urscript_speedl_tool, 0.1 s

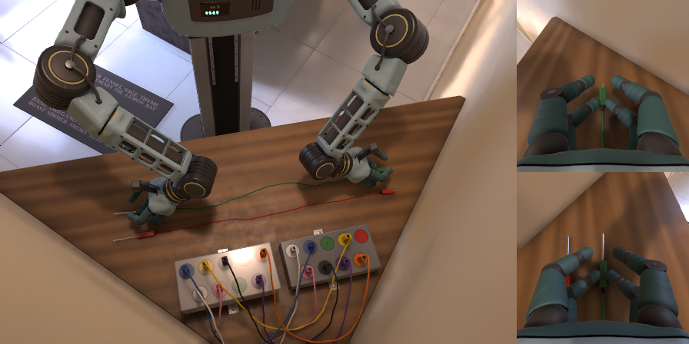R -243 874 298, -70 71 -8, -11 1 99, 25, tips 19 -21 131, 19 21 131, -19 11 129, -19 -11 129. L 363 872 422, 86 48 18, 21 -1 -98, 21, tips 19 18 131, 19 -19 131, -19 -11 129, -19 11 129. Base. Camera 906, 5 91 42, 100 -5 0

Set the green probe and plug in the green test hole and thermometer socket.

speedl(in_tool([0.060, -0.002, -0.116, 0.00, -0.42, 0.32]), a=5) # right
rq_move(197) # right
set_thumb([0.000, 0.000, 0.000]) # right
set_index([0.000, 0.000, 0.000]) # right
set_middle([0.000, 0.000, 0.000]) # right
set_ring([0.000, 0.000, 0.000]) # right
speedl(in_tool([0.097, 0.011, -0.091, 0.12, -0.42, -0.44]), a=5) # left
rq_move(207) # left
set_thumb([0.000, 0.000, 0.000]) # left
set_index([0.000, 0.000, 0.000]) # left
set_middle([0.000, 0.000, 0.000]) # left
set_ring([0.000, 0.000, 0.000]) # left
set_base([0.000, 0.000, 0.00])
